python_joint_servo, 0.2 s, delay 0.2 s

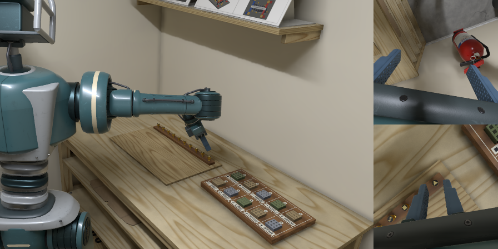R joints 68 88 -88 101 -124 77 106, 366 -591 969, 4 -48 -88, -99 -11 1, 26. L joints 157 37 -113 101 -36 102 -121, 317 156 1373, 0 0 -100, 0 100 0, 110. Torso joints 491. Base. Camera -1032 -379 1688, 91 -8 -41, -7 -100 5
right.servo_j([1.187, 1.534, -1.543, 1.757, -2.165, 1.338, 1.847])
right.gripper.move(0.026)
left.servo_j([2.744, 0.640, -1.971, 1.765, -0.623, 1.779, -2.108])
left.gripper.move(0.110)
torso.move(0.491)
base.move(0.000, 0.000, 0.000)

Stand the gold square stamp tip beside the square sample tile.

right.servo_j([1.253, 1.360, -1.612, 1.638, -2.212, 1.276, 1.751])
